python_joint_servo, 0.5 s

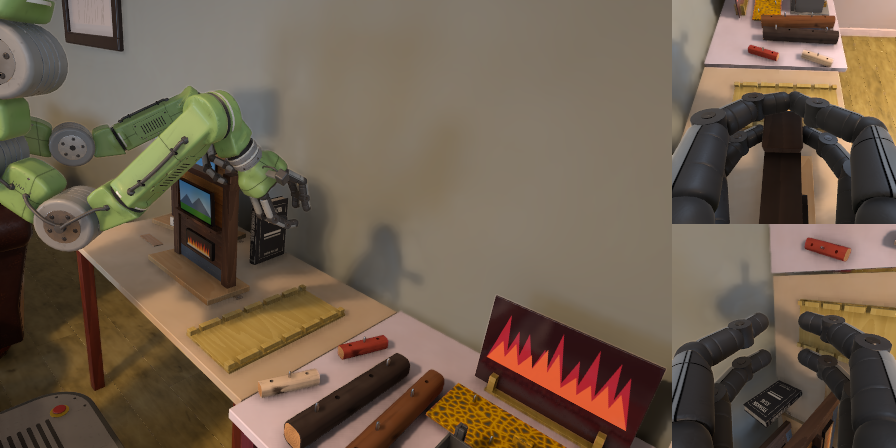R joints 43 -25 66 96 159 121 -72, 469 -440 337, 66 -14 -73, -74 -1 -67, 24, tips 18 -20 146, 18 20 147, -18 20 147, -18 -20 147. L joints -17 4 60 54 89 -114 70, 527 -145 335, 0 -82 -58, -100 -1 0, 0, tips 18 8 140, 18 -2 138, -18 -22 147, -18 21 146. Torso joints 642. Base. Camera -99 -1047 627, 71 61 -35, 68 -72 11
right.servo_j([0.749, -0.435, 1.154, 1.673, 2.774, 2.116, -1.257])
right.gripper.move(0.024)
right.move_thumb(0.018, -0.020, 0.146)
right.move_index(0.018, 0.020, 0.147)
right.move_middle(-0.018, 0.020, 0.147)
right.move_ring(-0.018, -0.020, 0.147)
left.servo_j([-0.298, 0.071, 1.045, 0.946, 1.555, -1.995, 1.229])
left.gripper.move(0.000)
left.move_thumb(0.018, 0.008, 0.140)
left.move_index(0.018, -0.002, 0.138)
left.move_middle(-0.018, -0.022, 0.147)
left.move_ring(-0.018, 0.021, 0.146)
torso.move(0.642)
base.move(0.000, 0.000, 0.000)

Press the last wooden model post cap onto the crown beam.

right.servo_j([0.752, -0.436, 1.154, 1.675, 2.776, 2.116, -1.258])
left.servo_j([-0.298, 0.070, 1.053, 0.948, 1.558, -2.000, 1.237])
left.gripper.move(0.021)
left.move_thumb(0.018, 0.019, 0.145)
left.move_index(0.018, -0.016, 0.145)
left.move_middle(-0.018, -0.013, 0.144)
left.move_ring(-0.018, 0.013, 0.144)
